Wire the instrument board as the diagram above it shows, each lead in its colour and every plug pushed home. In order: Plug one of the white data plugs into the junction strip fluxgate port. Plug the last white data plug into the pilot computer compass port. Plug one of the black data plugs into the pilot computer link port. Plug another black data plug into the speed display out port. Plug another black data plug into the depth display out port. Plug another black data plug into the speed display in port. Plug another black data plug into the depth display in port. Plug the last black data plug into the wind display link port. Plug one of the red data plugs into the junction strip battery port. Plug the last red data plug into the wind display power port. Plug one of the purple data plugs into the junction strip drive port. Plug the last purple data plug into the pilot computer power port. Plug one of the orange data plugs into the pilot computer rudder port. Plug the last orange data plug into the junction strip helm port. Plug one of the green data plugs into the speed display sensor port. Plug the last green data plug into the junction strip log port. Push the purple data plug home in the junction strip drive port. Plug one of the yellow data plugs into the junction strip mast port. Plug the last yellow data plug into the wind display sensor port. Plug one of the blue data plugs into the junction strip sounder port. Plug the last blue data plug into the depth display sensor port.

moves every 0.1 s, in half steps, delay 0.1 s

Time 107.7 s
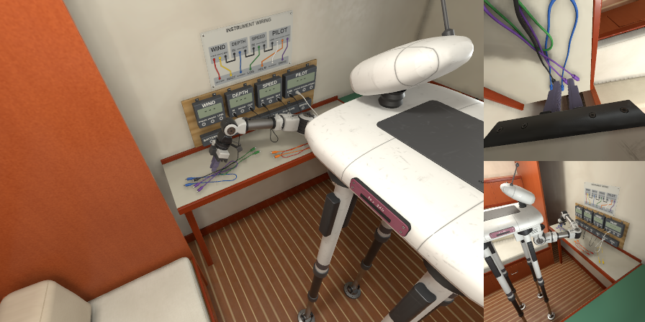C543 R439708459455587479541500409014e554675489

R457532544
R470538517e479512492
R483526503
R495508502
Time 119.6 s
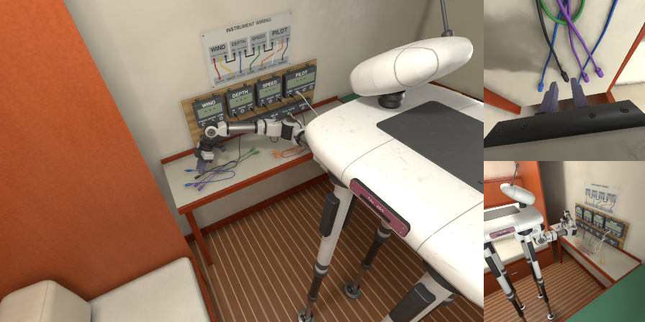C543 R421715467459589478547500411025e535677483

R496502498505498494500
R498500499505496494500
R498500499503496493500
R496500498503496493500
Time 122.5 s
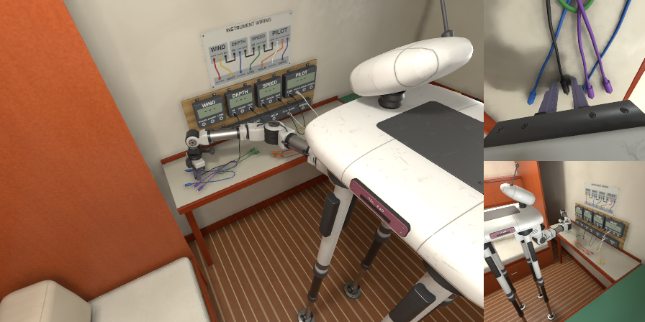C543 R417725465486599490556500417025e516671472

hold
hold
hold
R500480500e502484501
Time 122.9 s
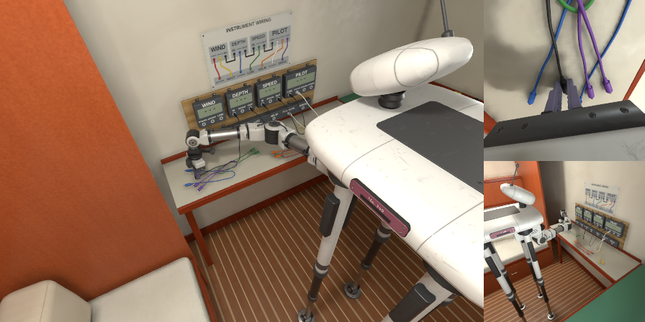C543 R417725465486599490556500417011e516671472

R500456500e497468501
R503434504500504500500
R507428508500512500500
R520424523500532500500
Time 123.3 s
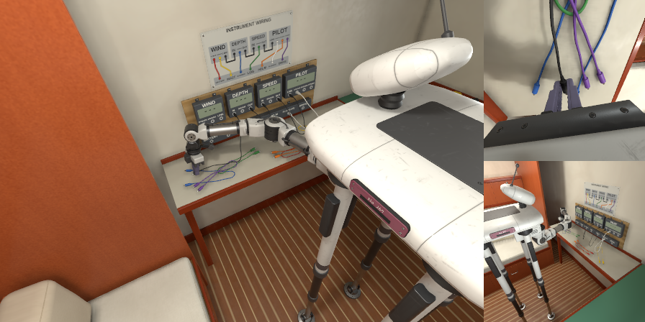C543 R418715465486599491555500416011e516666472

R536428537500552500500
R547432546500564500500e549458532
R554440550500568500500e555462533
R565450550500570500500e562464533
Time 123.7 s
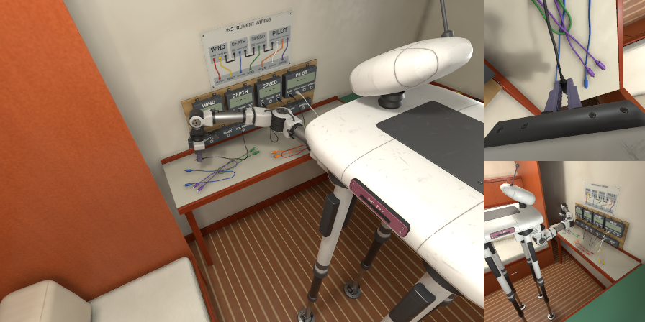C543 R426700473483598497519500402011e524658477

R574458550500570500500
R579466548500570500500
R580468551500568500500
R577468554498568499500e564472519
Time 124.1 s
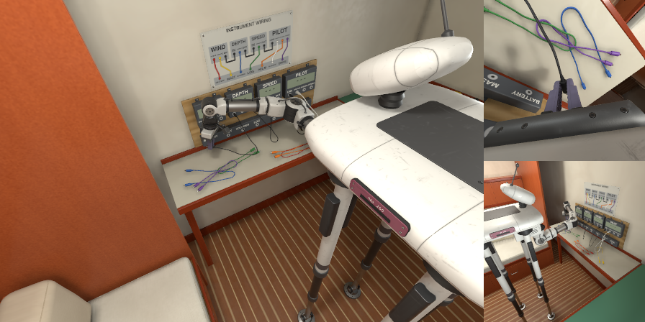C543 R442692483483598506468500405011e538652484

R570466559498570499500e554468512
R557466567501570498500e540470505
R545466574501568498500e524476500
R529470580500558500500e508480497
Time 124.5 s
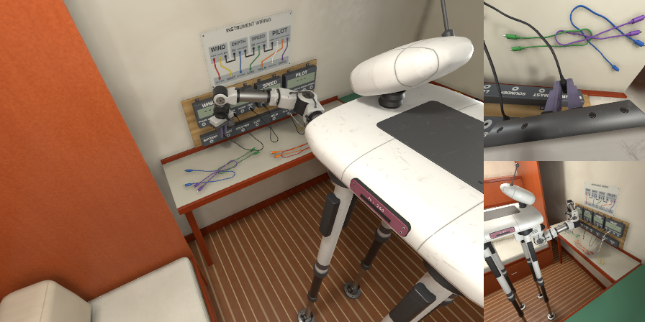C543 R456685496488598513426500433011e550646487

R515476580500546500500e492482494
R497488567501528498500
R488498550
R490502526502502501500
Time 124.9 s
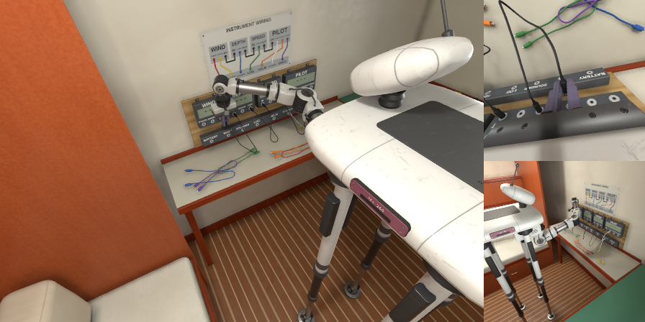C543 R458680510493599515410500456011e549643486

R496500509
hold
hold
hold
